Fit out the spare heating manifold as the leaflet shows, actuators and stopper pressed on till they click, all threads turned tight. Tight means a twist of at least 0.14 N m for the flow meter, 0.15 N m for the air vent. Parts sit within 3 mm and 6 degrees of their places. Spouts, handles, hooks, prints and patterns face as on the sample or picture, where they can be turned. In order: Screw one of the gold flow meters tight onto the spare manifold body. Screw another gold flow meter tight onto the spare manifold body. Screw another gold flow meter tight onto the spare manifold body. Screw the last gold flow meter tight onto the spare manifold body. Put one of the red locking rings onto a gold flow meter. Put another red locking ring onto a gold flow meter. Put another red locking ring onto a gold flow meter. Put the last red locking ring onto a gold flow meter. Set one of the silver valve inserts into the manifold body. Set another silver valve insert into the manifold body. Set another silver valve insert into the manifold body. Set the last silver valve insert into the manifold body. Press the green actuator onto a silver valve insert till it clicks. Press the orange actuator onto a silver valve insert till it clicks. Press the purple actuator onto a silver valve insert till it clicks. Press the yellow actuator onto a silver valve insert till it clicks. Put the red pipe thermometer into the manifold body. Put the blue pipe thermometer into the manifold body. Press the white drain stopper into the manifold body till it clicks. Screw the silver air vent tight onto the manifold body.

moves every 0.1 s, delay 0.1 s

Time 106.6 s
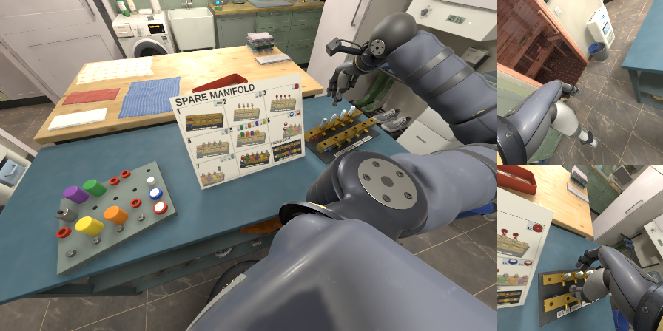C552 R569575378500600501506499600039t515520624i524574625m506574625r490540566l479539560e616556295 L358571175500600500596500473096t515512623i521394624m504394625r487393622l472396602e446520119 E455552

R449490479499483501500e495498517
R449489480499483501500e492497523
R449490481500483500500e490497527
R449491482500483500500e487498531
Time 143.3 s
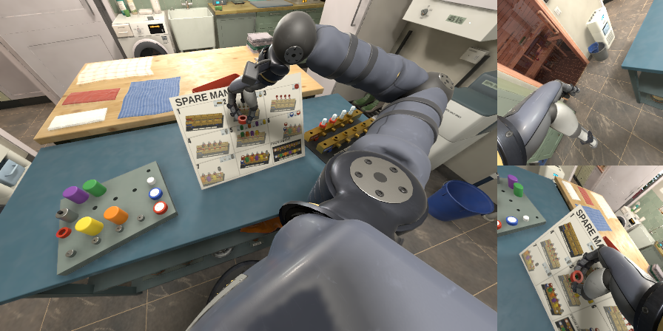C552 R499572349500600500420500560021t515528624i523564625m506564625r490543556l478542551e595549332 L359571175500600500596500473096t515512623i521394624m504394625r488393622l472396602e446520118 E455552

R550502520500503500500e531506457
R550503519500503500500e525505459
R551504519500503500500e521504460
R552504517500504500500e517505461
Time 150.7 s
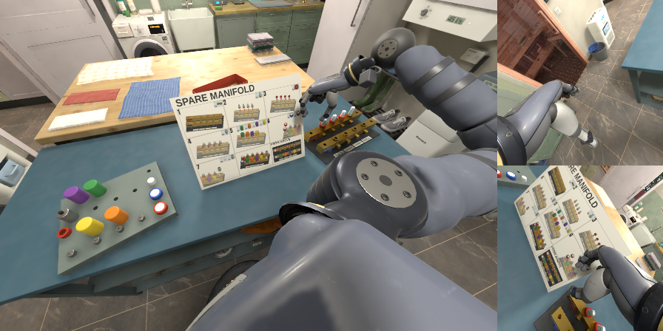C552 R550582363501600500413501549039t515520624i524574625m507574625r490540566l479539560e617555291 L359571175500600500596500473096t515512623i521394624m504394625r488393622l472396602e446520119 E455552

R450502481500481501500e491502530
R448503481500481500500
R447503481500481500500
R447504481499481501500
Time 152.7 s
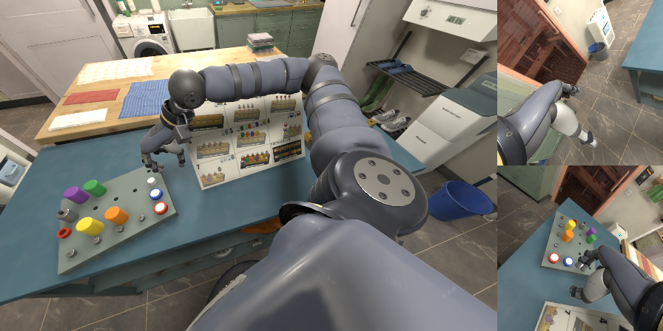C552 R444591318500600500402500479039t515520624i524574625m507574625r490540566l479539560e543548357 L359571175500600500596500473096t515512623i521394624m504394625r487393622l472396602e446520118 E455552

R450507476e442501496
R449508476500499501500e445501492
R450507476500498501500
R451507476500497501500
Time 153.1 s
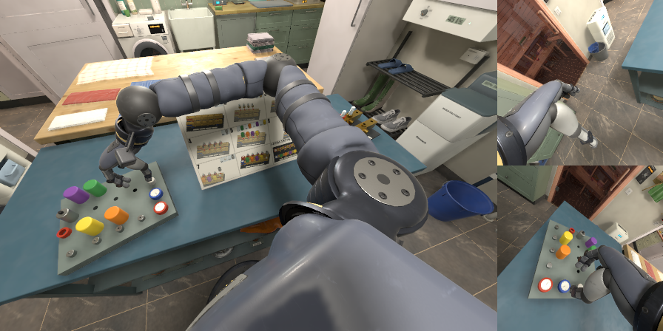C552 R423594308500600500402500479039t515520624i524574625m507574625r490540566l479539560e519548355 L359571175500600500596500473096t515512623i521394624m504394625r488393622l472396602e446520118 E455552

R451507476500497501500
R450507477500497501500
R449508477501497500500e453504473
R450509477501497500500e453503468
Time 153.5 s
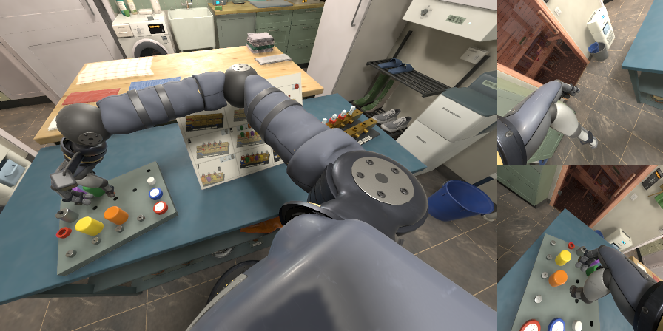C552 R401597297500600500403500475039t515520624i524574625m507574625r490540566l479539560e496550346 L359571175500600500596500473096t515512623i521394624m504394625r488393622l472396602e446520118 E455552

R452509478500497501500e458506467
R456509480500497501500e462508466
R461508483500497501500e469507468
R467508485500497501500
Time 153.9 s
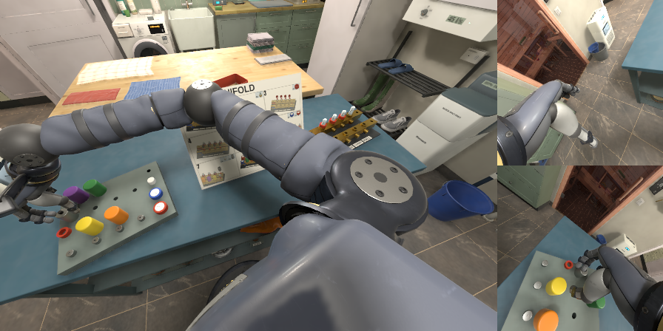C552 R381601288501600500404501471039t515520624i524574625m507574625r490540566l479539560e477552332 L359571175500600500596500473096t515512623i521394624m504394625r487393622l472396602e446520119 E455552

R474509489
R481509492500499501500
R490510496
R497509499
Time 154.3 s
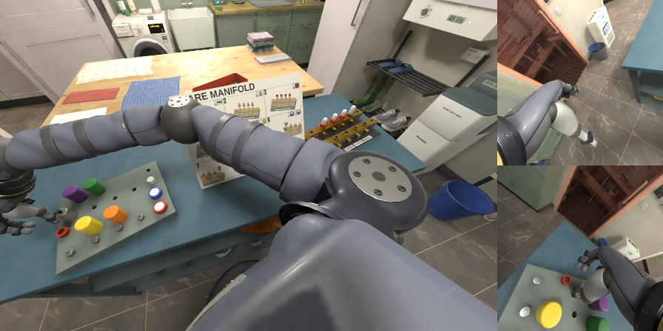C552 R371604283501600500405501468039t515520624i524574625m507574625r490540566l479539560e468555320 L359570175500600500596500473096t515512623i521394624m504394625r487393622l472396602e446520119 E455552

hold
hold
hold
R500505501
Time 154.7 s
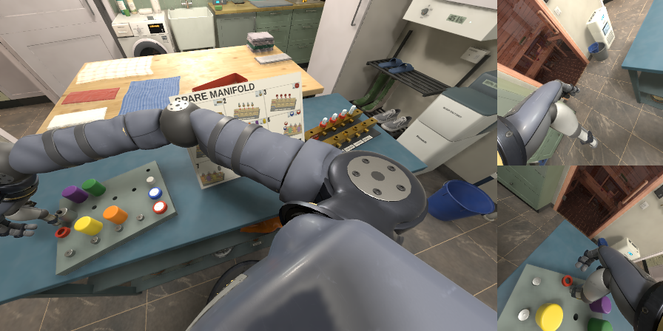C552 R370606283500600500405500468039t515520624i524574625m507574625r490540566l479539560e467556319 L359570175500600500596500473096t515512623i521394624m504394625r488393622l472396602e446520118 E455552

R500511501
R499517501
R499520501
R500520501
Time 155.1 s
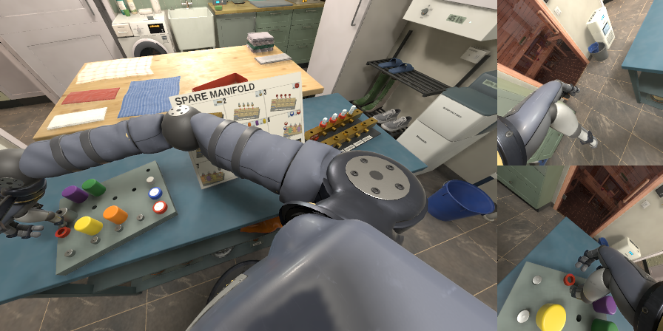C552 R370612283500600500405500468039t515520624i524574625m507574625r490540566l479539560e467559319 L359570175500600500596500473096t515512623i521394624m504394625r487393622l472396602e446520118 E455552

R500517500t500504500i499497500m499497500
R500513500t500510500i499490500m499490500
R500508500t501505500i499498500m500498500l500500499
R500504500t500501500i500499500m500499500l501500500
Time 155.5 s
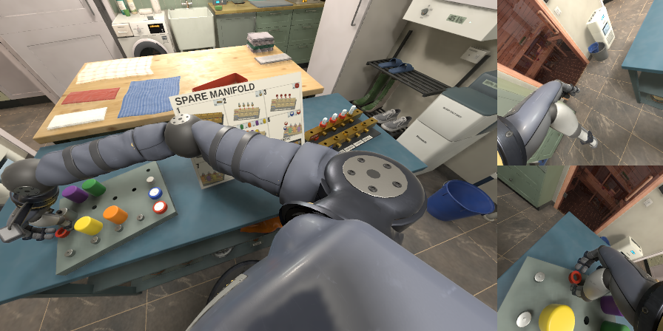C552 R370618283500600500405500468027t515526624i523568625m506567625r490540566l479539560e467563318 L359570175500600500596500473096t515512623i521394624m504394625r487393622l472396602e446520119 E455552

Rt500503500i500496500m500496500
Rt500503500i501496500m500496500
Rt500504500i500496500m500496500
Rt501506498m500499499r500500499l500500499
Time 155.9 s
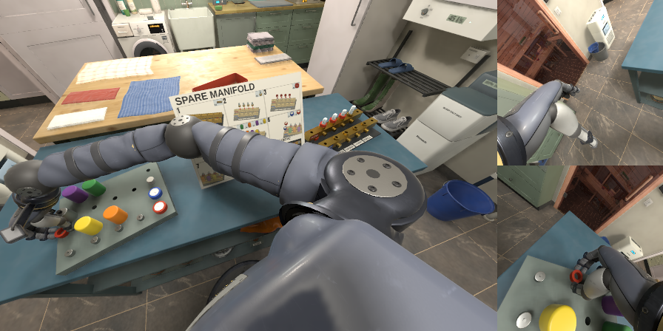C552 R369619283500600500405500468024t515527624i524566625m506565625r490541566l479539560e467564318 L359570175500600500596500473096t515512623i521394624m504394625r487393622l472396602e446520119 E455552

Rt501514496i499494498m500495498r500500497l500500498
Rt502520494i499491497m500492497l500500497
R501494500m500492497r500500497
R502486501t502519494i498489497m499491497r500500497l501500497e500490503
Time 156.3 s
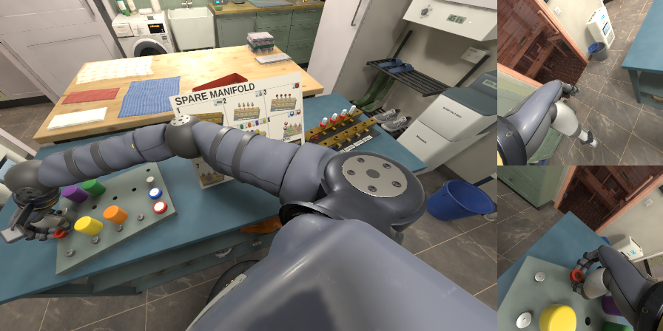C552 R370619283500600500405500468020t515531624i524566625m506564625r490540563l479539557e467564318 L359570175500600500596500473096t515512623i521394624m504394625r487393622l472396602e446520119 E455552

R507477504t501512497i498492498m499494498e506485511
R515472508t501511497r500500497l501501498e510481519
R526469514i499492498m500495498l500500498
R535469519r499500497l500500498
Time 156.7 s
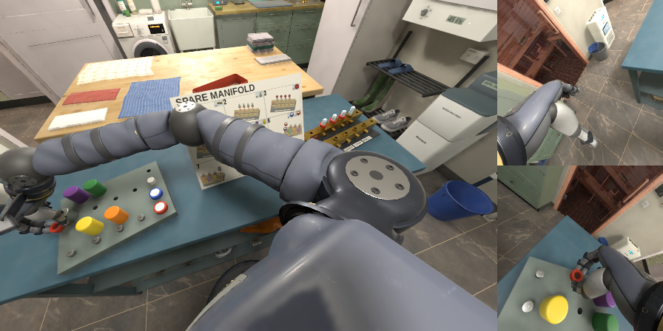C552 R374610285500600500405500468020t516530624i523566625m506564625r491540560l480540554e470559322 L359571175500600500596500473096t515512623i521394624m504394625r488393622l472396602e446520119 E455552

R542473522500501500500t500513496i499491498l500501498
R545477522500502500500t500515496m500494498r500501498
R547481523499502499500t500515495i499490497l500501499e540487532
R548485523499502499500t501514496i499491497r500501499l500501499e543489530
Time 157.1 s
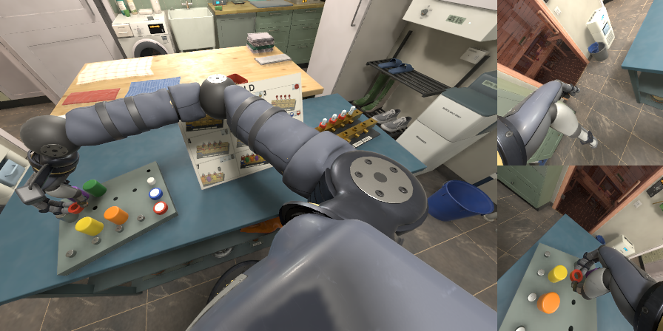C552 R392599294499600500405499470020t515530624i523566625m506564625r490541557l479540552e484552338 L359571175500600500596500473096t515512623i521394624m504394625r487393622l472396602e446520118 E455552

R549489523500503499500r499501499e545493527
R549491524500504499500e548494524
R549492524500504499500t501513496i499492498m500495498r500502499e548496520
R550493524500504499500e551497517
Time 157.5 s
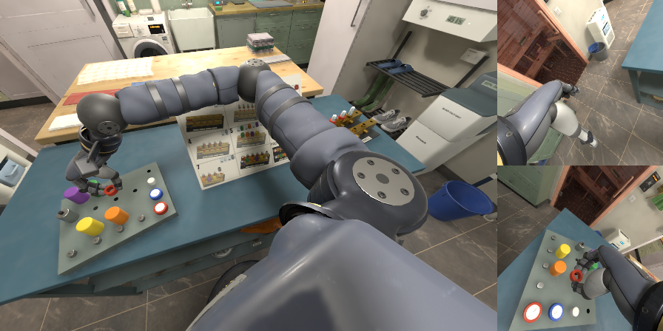C552 R413594305499600500403499475020t515530624i523565625m506564625r490542556l478541551e503548350 L359571175500600500596500473096t515512623i521394624m504394625r487393622l472396602e446520118 E455552

R549493524500505499500e553497514
R549493525500505499500e554498510
R549492525500505499500e556496506
R549492525500506499500
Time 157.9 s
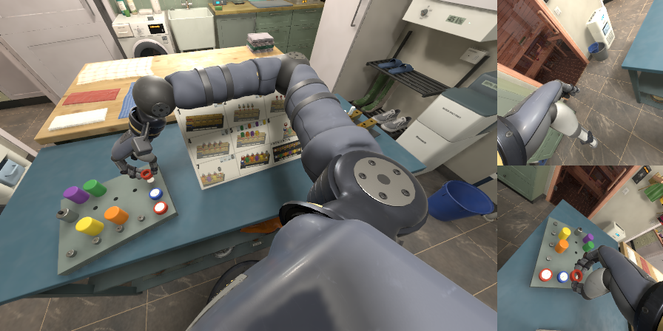C552 R434591315500600500402500482020t515530624i524566625m506564625r490543556l478541551e526547356 L359571175500600500596500473096t515512623i521394624m504394625r488393622l472396602e446520118 E455552

R549492525500507500500
R548491525500507500500
R548491525500508499500
R548491525499508499500
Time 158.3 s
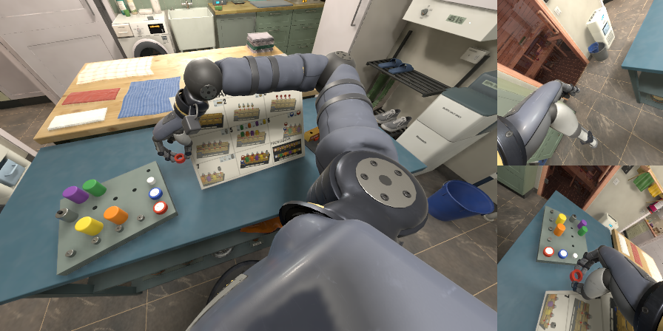C552 R455586326499600500400499492020t515530624i524566625m506564625r490543556l478541551e552547355 L359571175500600500596500473096t515512623i521394624m504394625r487393622l472396602e446520118 E455552

R548492524499508499500
R549492523500509499500
R549493522500509499500
R549494522500510500500
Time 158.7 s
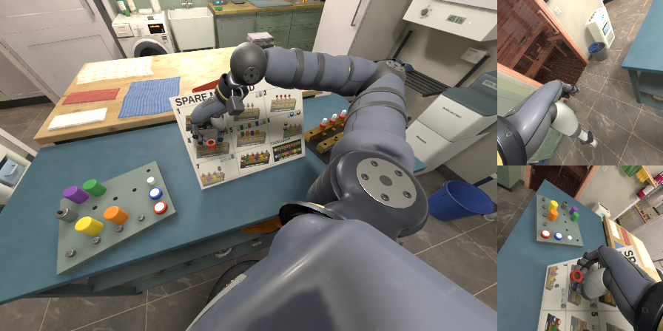C552 R477583336500600500400500506020t515530624i524566625m506564625r490543556l478541551e576548347 L359571175500600500596500473096t515512623i521394624m504394625r488393622l472396602e446520118 E455552

R550495522500510500500
R551496521500510499500t500509498i499494498m500497499l500501500
R551496520500510499500e536508461 Le500499500
R550497520500511499500i499493498e531510461
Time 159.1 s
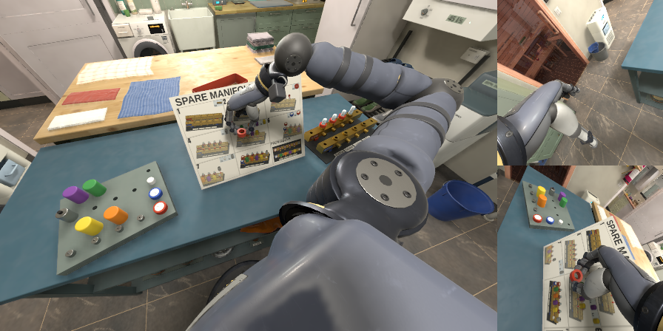C552 R498581345500600500402500521020t515530624i523566625m506564625r490543556l478542551e597551331 L359571175500600500596500473096t515512623i521394624m504394625r488393622l472396602e446520118 E455552

R550498520500511500500t501512496m500496498e527510460
R551498519500511499500t501510497m500497499e525510460
R551498519500512499500e519508463
R551499519500513499500t501511497m500496499e516509465
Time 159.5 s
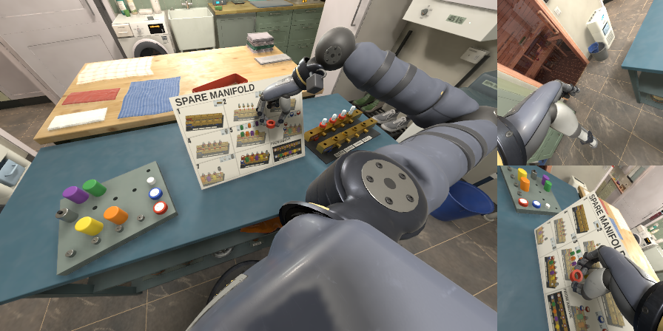C552 R521580354500600500407500537020t515530624i523566625m506564625r490543556l478542551e609555313 L359571175500600500596500473096t515512623i521394624m504394625r487393622l472396602e446520118 E455552

R551500519500514500500t501512496i499492498
R551501519500516500500t501513497m500495498
R549501519500518499500t501512497
R547502519500518499500e506503477
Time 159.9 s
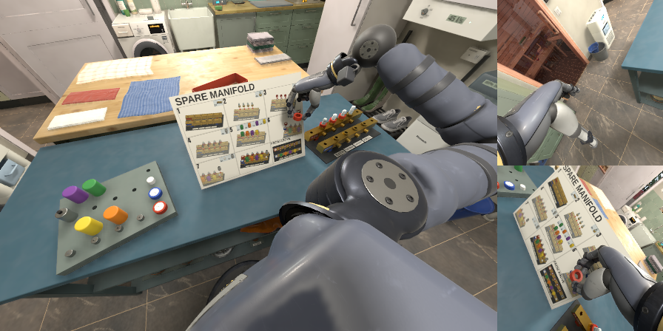C552 R543580362499600500418500557020t515530624i523566625m506564625r490543556l478542551e615558298 L359570175500600500596500473096t515512623i521394624m504394625r488393622l472396602e446520118 E455552

R545503522500518499500e503503485
R545506527500517500500m500496499e502501490
R545508530500515500500t501513496m500495498e501501495
R545509531501514499500t501511497i499493498m500496499
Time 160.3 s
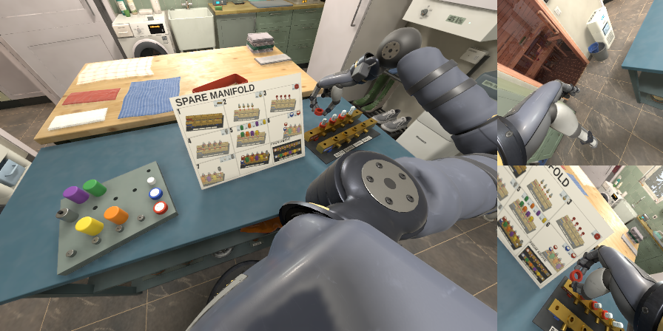C552 R563582373499600499435500576020t515530624i523565625m506564625r490543556l478542551e617559291 L359571175500600500596500473096t515512623i521394624m504394625r487393622l472396602e446520119 E455552

R543509532501514499500t501513496i499492498m500495498
R543510532500513499500t501514496i499491498m500494498
R542510532500513499500t501516495i499490497e498498511
R542511532501513499500e497500513
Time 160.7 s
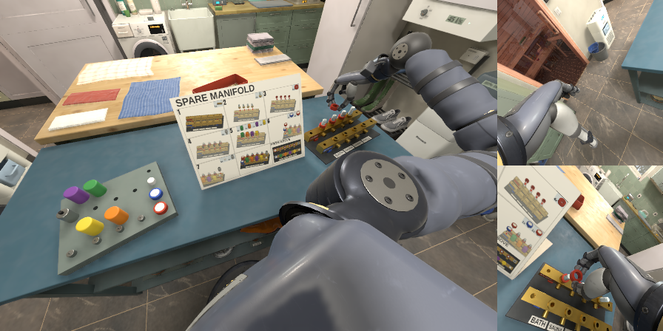C552 R582587386500600499452500588020t515530624i524565625m506564625r490543556l478542551e617558292 L359571175500600500596500473096t515512623i521394624m504394625r487393622l472396602e446520119 E455552

R542511533501512500500t501515496e496499516
R542511533501512500500i498491498e494499521
R540511531500512499500
R536511529500511499500t502514496i499492498m500495498
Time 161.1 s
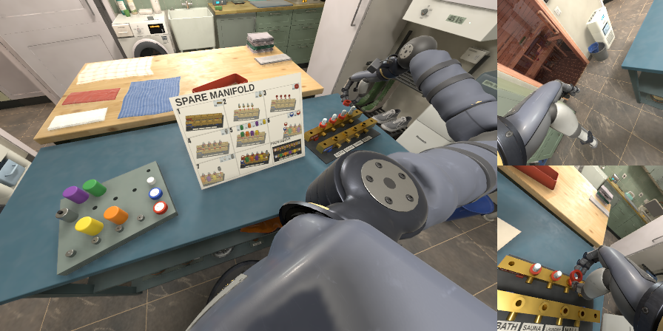C552 R600592400499600500469500595020t515530624i523565625m506564625r490543556l478542551e615558299 L359571175500600500596500473096t515512623i521394624m504394625r488393622l472396602e446520118 E455552

R531512525501509499500t502512496
R526510522501508499500t501511497i499492498m500496499
R520510517501506500500i499493498
R514511512501504500500
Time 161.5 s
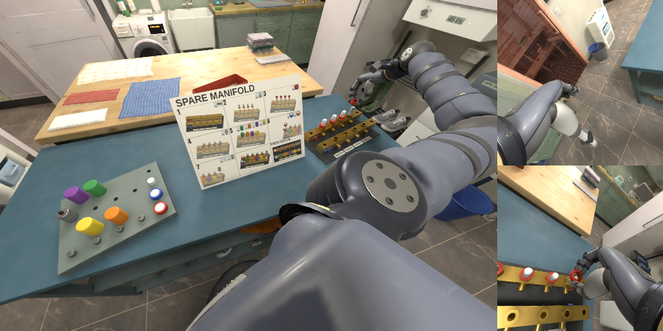C552 R614597410500600499482501598020t515530624i524565625m506564625r490543556l478542551e611557308 L359571175500600500596500473096t515512623i521394624m504394625r488393622l472396602e446520118 E455552

R507511506t501509498i499494498m500497499
R501508502t501507498i499495498m500498499
R500505500
R499503500
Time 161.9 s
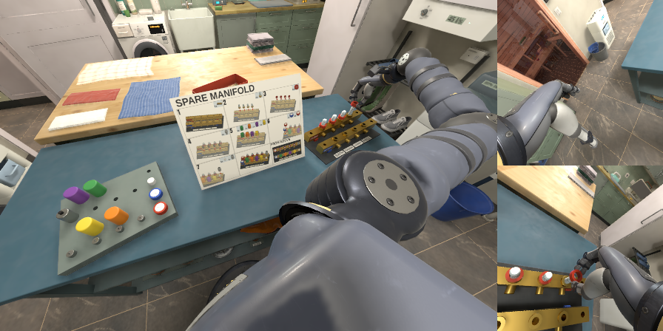C552 R616601413500600500485500599021t515529624i524565625m506564625r490543556l478542551e610557311 L359571175500600500596500473096t515512623i521394624m504394625r488393622l472396602e446520118 E455552

Rt501510498i499494499m500497499
Rt501512497i499493498m500496498
Rt501513497i499492498
Rt501512497
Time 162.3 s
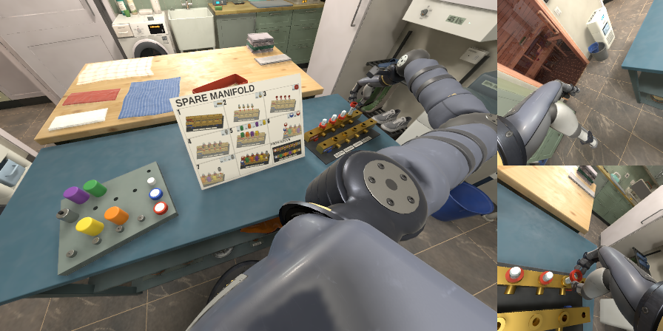C552 R616602413500600500485500599020t515530624i524565625m506564625r490543556l478542551e610557311 L359571175500600500596500473096t515512623i521394624m504394625r488393622l472396602e446520118 E455552

R501500500t501511497m500496499
R502501499i499493498
R502502499m500497499
R502503499t501510497
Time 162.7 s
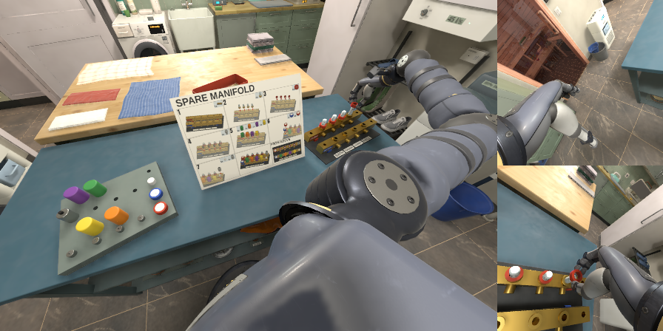C552 R617602412500600500485500599020t515530624i524565625m507564625r490543556l478542551e610558311 L359571175500600500596500473096t515512623i521394624m504394625r488393622l472396602e446520118 E455552

R501504500t501512497i499492498m499496499
R500506500t501517495i498490497m499493498
R500508500
R500508500t502518495i498489497m500493497
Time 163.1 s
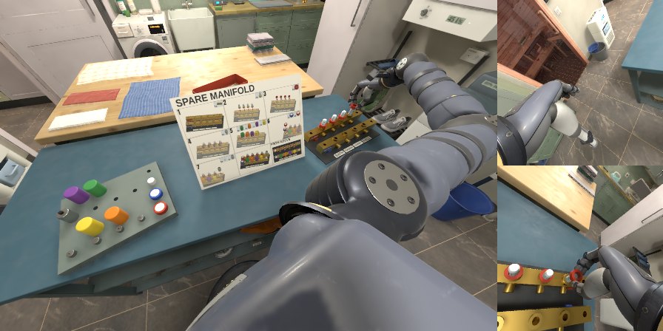C552 R617604412500600500485500599019t515530624i523565625m506563625r490543556l478542551e610558311 L359571175500600500596500473096t515512623i521394624m504394625r487393622l472396602e446520118 E455552

R500507500t502519494i499488497m500492497
R500505500t502521493i499487496m500491497
Rt502524491i498485495m500490496
Rt503525491
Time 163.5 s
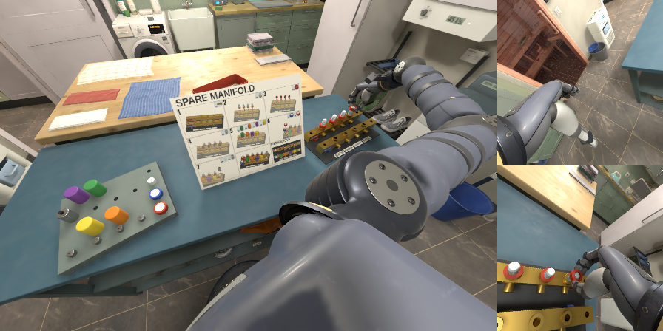C552 R617606412500600500485500599019t515530624i524565625m506563625r490543556l478542551e610558311 L359571175500600500596500473096t515512623i521394624m504394625r487393622l472396602e446520119 E455552

hold
R500502500500501500500t503527490i498484495m499489495
R499506500500505500500t503528489m499488495
R497511501499509500500t503529488i498483494
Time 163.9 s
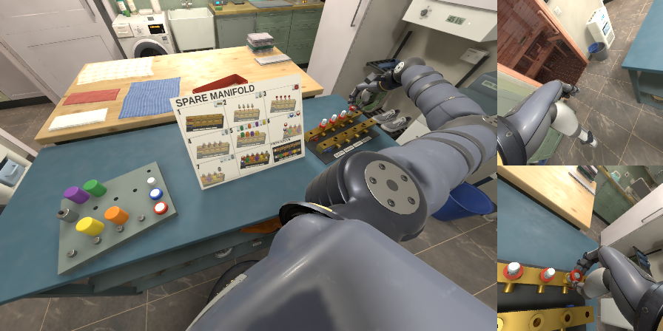C552 R617606412500600501485499599018t515531624i524565625m506562625r490543556l478542551e610558311 L359571175500600500596500473096t515512623i521394624m504394625r487393622l472396602e446520119 E455552

R498513501499511500500
R498513501500512500500
R498513501500512500500
R499513501500512500500e501500499
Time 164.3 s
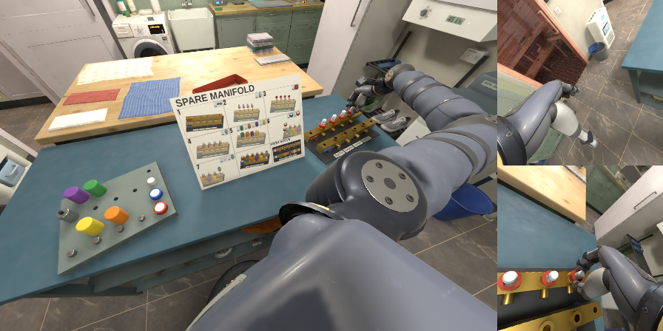C552 R617611413500600500503500600018t514531624i524564625m505563625r490543556l478542551e611557310 L359571175500600500596500473096t515512623i521394624m504394625r488393622l472396602e446520119 E455552

R499510501500512500500e500501500
R499508500499511500500t506530488i497485495e500499500
R500508501499507500500
Rt507529489i497487496m500487495
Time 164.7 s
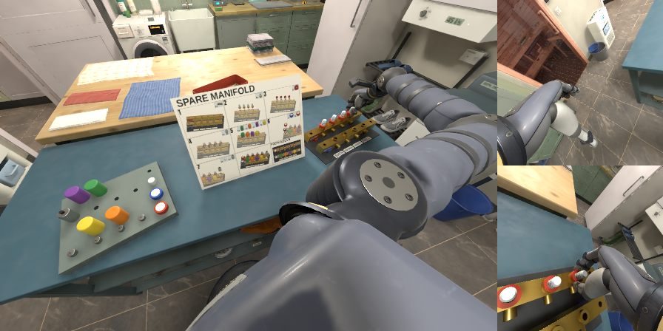C552 R617613413500600501518499598018t511531624i524563625m505563624r490543556l478542551e611557310 L359571175500600500596500473096t515512623i521394624m504394625r487393622l472396602e446520119 E455552

R500508501
hold
Rt506522492i499489497m500490496
R500504501t502508498i500496499m500496499
R500501501t500499500i500501500m500501500
